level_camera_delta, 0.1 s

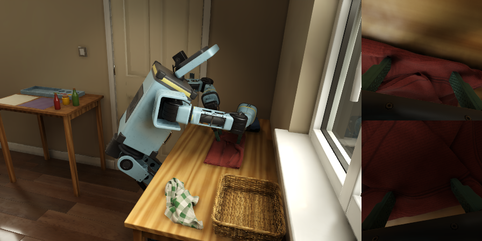R 402 720 1531, -14 99 3, 32 1 95, 95. L 277 719 1564, 33 94 -9, 27 0 96, 100. Base. Camera 1508, 1 37 93, 100 -3 0

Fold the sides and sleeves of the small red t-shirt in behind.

R501494500500500500500 L499497501500500501500 B500500500
